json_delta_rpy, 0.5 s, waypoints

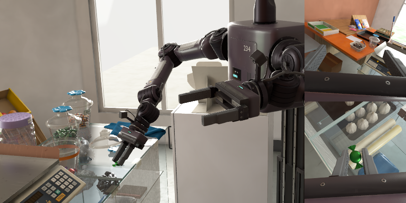R 529 -199 19, 67 21 -72, 31 -95 1, 25. L 514 448 376, 100 -2 -7, -2 -99 13, 110. Base. Camera 883 1260 638, -31 -91 -26, -94 34 -6

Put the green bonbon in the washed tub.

{"right": {"position": {"x": 98.4, "y": -2.0, "z": 133.1}, "rotation": {"roll": -3.6, "pitch": 13.7, "yaw": -7.0}, "grip": 0.19}, "left": {"position": {"x": 0.3, "y": 0.1, "z": -0.1}, "rotation": {"roll": 0.0, "pitch": -0.1, "yaw": 0.0}}, "base": {"forward": 0.1, "left": -0.1, "turn_left": 0.0}}
